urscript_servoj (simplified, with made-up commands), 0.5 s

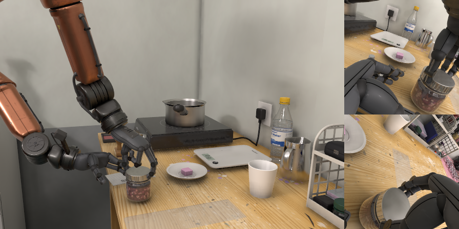R joints 16 40 -16 113 83 -38 -33, 405 -452 74, 0 0 -100, 9 -100 0, 51, tips 13 9 104, 20 73 105, 4 73 105, -8 36 46. L joints -19 99 28 77 -22 -39 34, 405 -386 50, -17 -91 -38, -98 19 -1, 77, tips 13 6 104, 17 -81 107, 3 -85 105, -11 -86 102. Torso joints 106. Camera -155 -835 362, 87 45 -21, 46 -89 1
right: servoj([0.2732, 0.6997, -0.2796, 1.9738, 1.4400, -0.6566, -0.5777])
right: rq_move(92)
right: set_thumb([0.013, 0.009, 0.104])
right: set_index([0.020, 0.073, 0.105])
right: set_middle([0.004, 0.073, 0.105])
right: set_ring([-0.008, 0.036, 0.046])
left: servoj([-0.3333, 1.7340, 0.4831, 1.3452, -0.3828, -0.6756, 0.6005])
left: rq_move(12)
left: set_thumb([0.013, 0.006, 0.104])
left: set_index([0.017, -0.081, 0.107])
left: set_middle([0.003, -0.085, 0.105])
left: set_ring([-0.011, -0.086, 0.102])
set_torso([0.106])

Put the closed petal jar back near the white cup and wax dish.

right: servoj([0.2616, 0.6496, -0.3495, 1.9074, 1.4543, -0.5336, -0.7894])
right: rq_move(141)
right: set_thumb([0.015, 0.045, 0.095])
right: set_index([0.018, 0.053, 0.103])
right: set_middle([0.005, 0.055, 0.101])
left: servoj([-0.2142, 1.5189, 0.4601, 1.7239, -0.3559, -0.8056, 0.5527])
left: rq_move(0)
left: set_thumb([0.013, 0.010, 0.103])
left: set_index([0.017, -0.089, 0.105])
left: set_middle([0.003, -0.090, 0.105])
left: set_ring([-0.011, -0.090, 0.102])
